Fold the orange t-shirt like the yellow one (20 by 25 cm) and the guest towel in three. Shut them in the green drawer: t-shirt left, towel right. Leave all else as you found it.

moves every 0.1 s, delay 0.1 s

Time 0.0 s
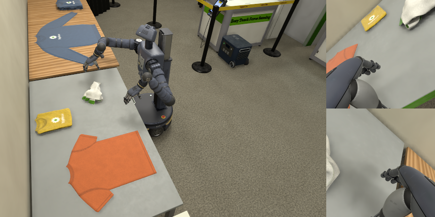C544 R368785644500600500409500459096t515488623i521606624m504606625r487607622l472604602e379762731 L467782553500600500591500541096t515512623i521394624m504394625r487393622l472396602e538795571

hold
R500498500 L500498500
R500495500e500495500 L500495500e500495500
R500489500e500489500 L500489500e500489500
R500484501e500484500 L500484501e500484500
R500480501e500481500 L500480501e500480500
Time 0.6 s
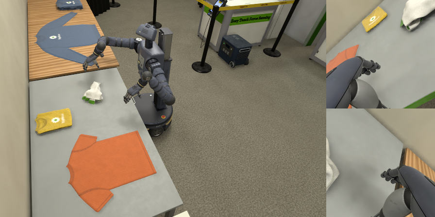C544 R368782644500600500409500459096t515488623i521606624m504606625r487607622l472604602e379760731 L467779553500600500591500541096t515512623i521394624m504394625r487393622l472396602e538793571

R500475500e500477500 L500475500e500476499
R500474500e500476499 L500474500e500475499
R501476500e500476500 L500476500e500477499
R501478500e500478500 L500478500e500479500
R500479500e500479500 L500479500e500479500
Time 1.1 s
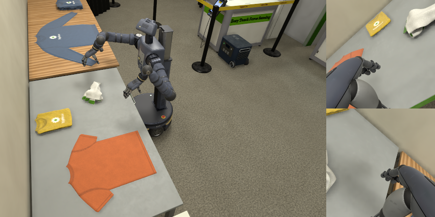C544 R368769644500600500409500459096t515488623i521606624m504606625r487607622l472604602e379748730 L467766553500600500591500541096t515512623i521394624m504394625r487393622l472396602e538780571

R500479500e500479500 L500478500e500479500
R500480500e500480500 L500479501e500480500
R500479501e500479500 L500479501e500479500
R500480501e500480500 L500480500e500480500
R500480500e500480500 L500480500e500481500
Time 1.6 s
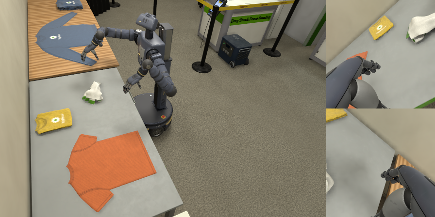C544 R368758644500600500409500459096t515488623i521606624m504606625r487607622l472604602e379737730 L467755553500600500591500541096t515512623i521394624m504394625r487393622l472396602e538769571

R500481500e500481500 L500481500e500482501
R500478500e500478500 L500479500e500479500
R500479500e500479500 L500479500e501479500
R500480500e500480500 L500479500e500480500
R500481500e500480500 L500480500e500480500
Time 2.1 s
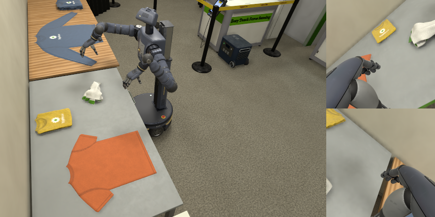C544 R368747644500600500409500459096t515488623i521606624m504606625r487607622l472604602e379726730 L467744553500600500591500541096t515512623i521394624m504394625r487393622l472396602e538758571

R500480500e500480500 L500481500e500481500
R500481501e500482500 L500482501e500482500
R500481501e500482500 L500481501e500482500
R500482500e500481500 L500481500e500481500
R500482500e500481500 L500481500e500481501
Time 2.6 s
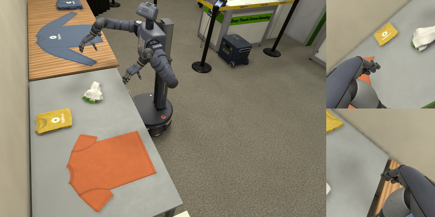C544 R368737644500600500409500459096t515488623i521606624m504606625r487607622l472604602e379716730 L467734553500600500591500541096t515512623i521394624m504394625r487393622l472396602e538748571

R500483500e499482501 L500483500e501483502
R500486500e499484501 L500487500e501486502
R500492501 L500492501
hold
R500499500 L500499500
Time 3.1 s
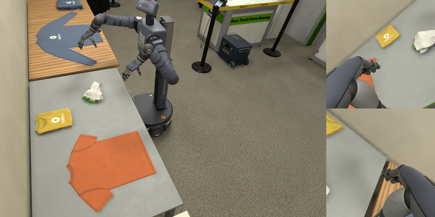C544 R368730644500600500409500459096t515488623i521606624m504606625r487607622l472604602e379707731 L467727553500600500591500541096t515512623i521394624m504394625r487393622l472396602e538740572

hold
hold
hold
B500500501
B500500505
B500500511
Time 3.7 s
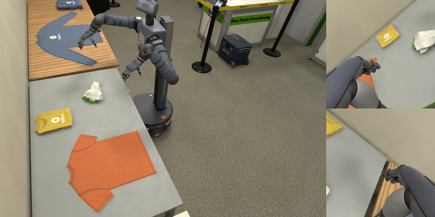C544 R368730644500600500409500459096t515488623i521606624m504606625r487607622l472604602e379708731 L467727553500600500591500541096t515512623i521394624m504394625r487393622l472396602e538740571

B500500519
B500500526
R501500499 L502499500 B500500533
B500500540
L501500500 B500500546
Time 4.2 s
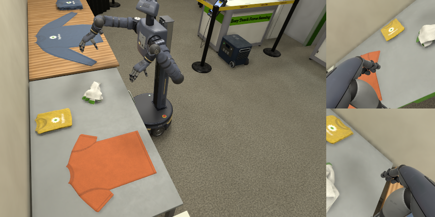C544 R374730632500600500413500451096t515488623i521606624m504606625r487607622l472604602e377708722 L480727551500600500587500549096t515512623i521394624m504394625r487393622l472396602e548740575

B500500552
B500500557
R501499499 B500500563
L501499500 B500500568
B500500572
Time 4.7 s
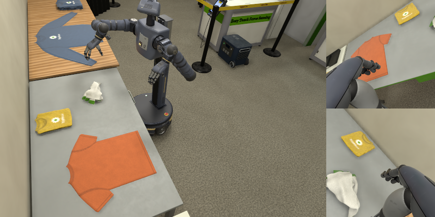C544 R391730608500600500425500434096t515488623i521606624m504606625r487607622l472604602e376707697 L512727551500600500575500566096t515512623i521394624m504394625r487393622l472396602e572740587

B500500576
B500500579
L501500501 B500500582
B500500584
B500500585
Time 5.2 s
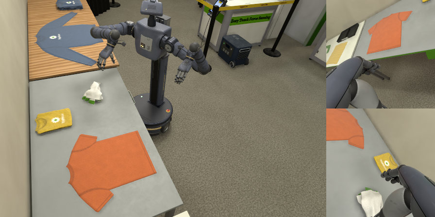C544 R423730581500600500447500415096t515488623i521606624m504606625r487607622l472604602e383707663 L556727561500600500553500585096t515512623i521394624m504394625r487393622l472396602e601740612

B500500586
B500500587
B500500587
B500500585
B500500583
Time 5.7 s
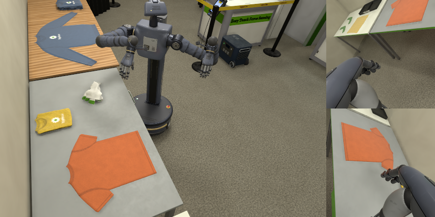C544 R465730564500600500476500403096t515488623i521606624m504606625r487607622l472604602e401707628 L597727586500600500524500597096t515512623i521394624m504394625r487393622l472396602e624741649

B500500582
B500500579
B500500576
B500500571
B500500567
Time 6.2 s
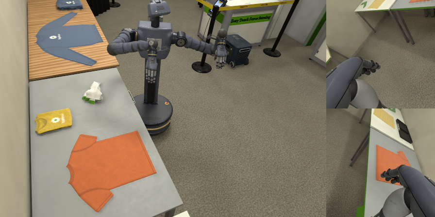C544 R506730560500600500505500400096t515488623i521606624m504606625r487607622l472604602e427707603 L627727620500600500495500600096t515512623i521394624m504394625r487393622l472396602e635741689

L499499499 B500500562
B500500557
R499500500 B500500551
L499500500 B500500545
B500500538
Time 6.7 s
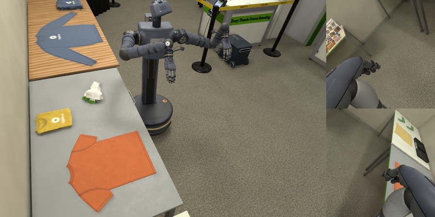C544 R537730565500600500526500404096t515488623i521606624m504606625r487607622l472604602e451707590 L641727649500600500474500596096t515512623i521394624m504394625r487393622l472396602e634740719

B500500531
R498500499 L499500499 B500500525
B500500518
L499499498 B500500510
R499500500
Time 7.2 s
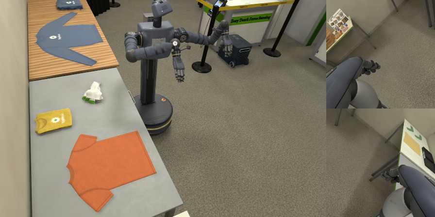C544 R549730569500600500536500407096t515488623i521606624m504606625r487607622l472604602e463707585 L646727662500600500464500593096t515512623i521394624m504394625r487393622l472396602e632740734

B504500501
B509500500
B515500500
B521500499
B528500500
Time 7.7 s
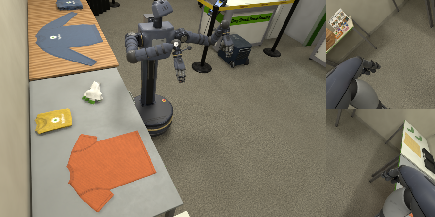C544 R551730565500600500536500407096t515488623i521606624m504606625r487607622l472604602e465707582 L647727659500600500464500593096t515512623i521394624m504394625r487393622l472396602e633740732

B533500500
B538500500
B543500500
B548500500
B552500500
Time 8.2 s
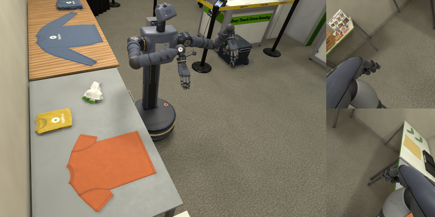C544 R558730547500600500536500407096t515488623i521606624m504606625r487607622l472604602e472707565 L654727640500600500464500593096t515512623i521394624m504394625r487393622l472396602e639740715

B556500500
B560500500
B564500500
B567500500
B570500500
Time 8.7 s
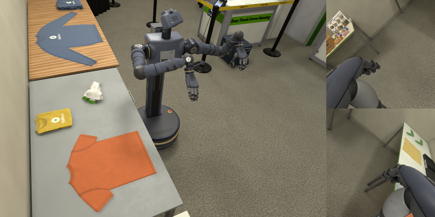C544 R570730517500600500536500407096t515488623i521606624m504606625r487607622l472604602e483707536 L666727611500600500464500593096t515512623i521394624m504394625r487393622l472396602e650740686

B572500500
B573500501
B574500501
B575500500
B576500500
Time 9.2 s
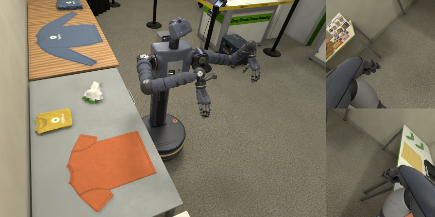C544 R584730481500600500536500407096t515488623i521606624m504606625r487607622l472604602e497707500 L680727575500600500464500593096t515512623i521394624m504394625r487393622l472396602e664740651

B576500500
B575500500
B574500500
B572500501
B570500501
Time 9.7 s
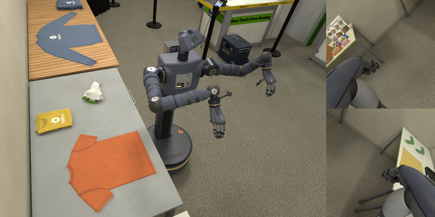C544 R598730444500600500536500407096t515488623i521606624m504606625r487607622l472604602e511707463 L694727537500600500464500593096t515512623i521394624m504394625r487393622l472396602e679740614

B568500500
B565500500
B561500500
B557500500
B553500500
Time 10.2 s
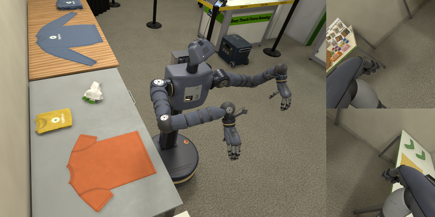C544 R611730411500600500536500407096t515488623i521606624m504606625r487607622l472604602e524707430 L707727505500600500464500593096t515512623i521394624m504394625r487393622l472396602e691740581

B549500500
B545500500
B539500500
B534500500
B528500500
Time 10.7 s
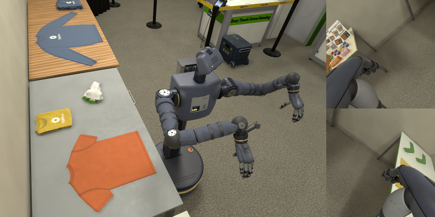C544 R620731389500600500536500407096t515488623i521606624m504606625r487607622l472604602e533707406 L716727483500600500464500593096t515512623i521394624m504394625r487393622l472396602e701740557

B523500501
B517500501
B511500500
B505500499
B501500497
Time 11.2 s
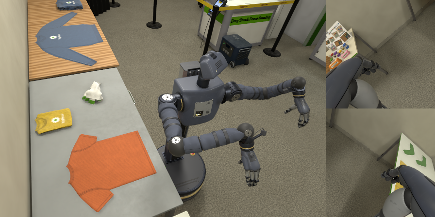C544 R624730380500600500536500407096t515488623i521606624m504606625r487607622l472604602e538707396 L719727474500600500464500593096t515512623i521394624m504394625r487393622l472396602e705740547

B501500492
B502500484
B503500476
R499501498 B504500469
R498500499 L499500499 B505500462
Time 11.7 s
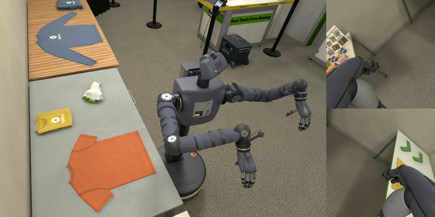C544 R617730377500600500531500405096t515488623i521606624m504606625r487607622l472604602e533707396 L717727465500600500469500595096t515512623i521394624m504394625r487393622l472396602e706740540

B506500456
B507500450
L499500499 B508500444
R499500499 B508500439
B509500434
